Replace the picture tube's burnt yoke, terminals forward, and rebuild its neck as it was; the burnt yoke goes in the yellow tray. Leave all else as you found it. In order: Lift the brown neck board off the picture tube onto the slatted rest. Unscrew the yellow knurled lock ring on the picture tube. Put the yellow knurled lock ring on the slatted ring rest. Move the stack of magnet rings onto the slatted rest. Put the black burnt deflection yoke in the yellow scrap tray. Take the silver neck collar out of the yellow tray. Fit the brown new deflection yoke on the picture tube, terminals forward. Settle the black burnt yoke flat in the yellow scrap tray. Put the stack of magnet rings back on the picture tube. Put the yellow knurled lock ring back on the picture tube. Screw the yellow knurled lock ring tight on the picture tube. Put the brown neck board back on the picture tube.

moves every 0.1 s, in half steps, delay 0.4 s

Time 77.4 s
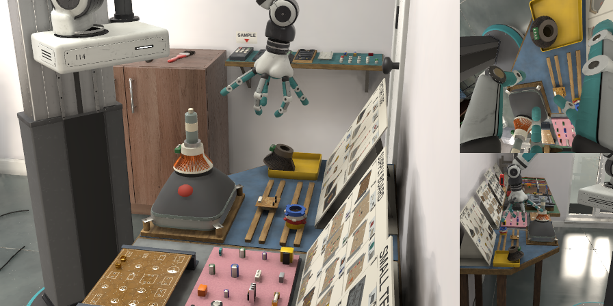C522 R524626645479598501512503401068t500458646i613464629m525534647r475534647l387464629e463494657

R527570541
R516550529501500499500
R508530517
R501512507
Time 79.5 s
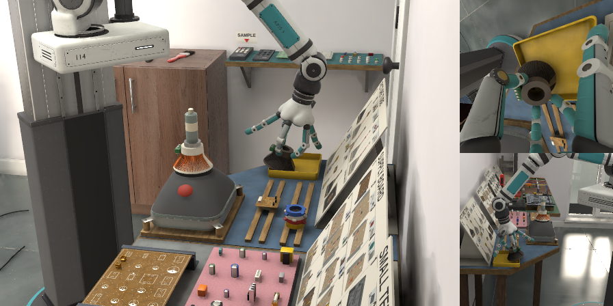C522 R534660662471595507511511401050t500467647i609465633m519527647r481526647l391464632e481527662

Rt500522490i497501502m488484491r510487492l504501503
Ri495501504l506502505
Ri496501503m489484492r510487493l506502505
Rt500520491i498501502l506502505
Ri499501501l505502504
hold
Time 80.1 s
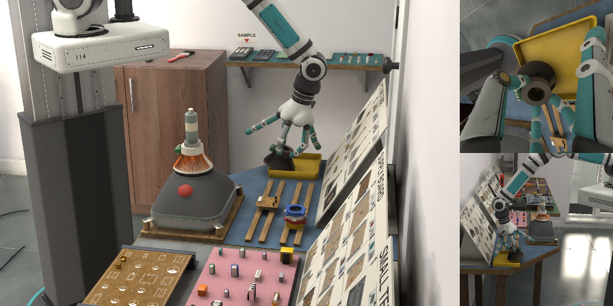C522 R534660662471595507511511401046t500468646i604466637m518526647r482525646l393465634e481527662

R500496500
hold
R497496500
hold
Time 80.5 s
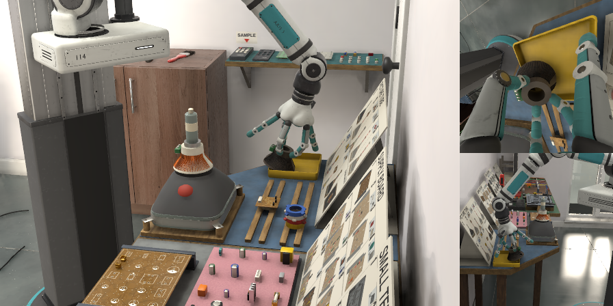C522 R534660662471595507511511401046t500468646i600468640m518526647r482525646l399467639e481527662

hold
R499486501500500497500
R503478503497500494500
R511476506495500486500
R515480508495500477500
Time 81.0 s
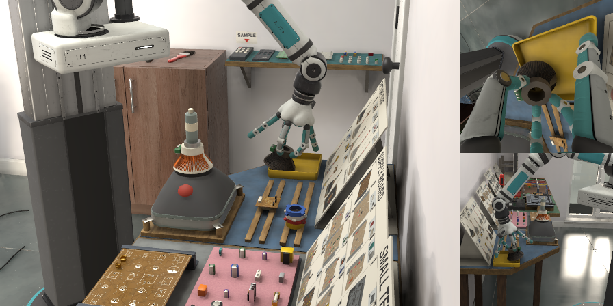C522 R534660662471595507511511401046t500468646i601468640m518526647r482525646l400468640e481527662

R521486508494500473500i499500501m489483491r509486493
R522498509493500471500
R518512508494500476500
R511522506496500484500
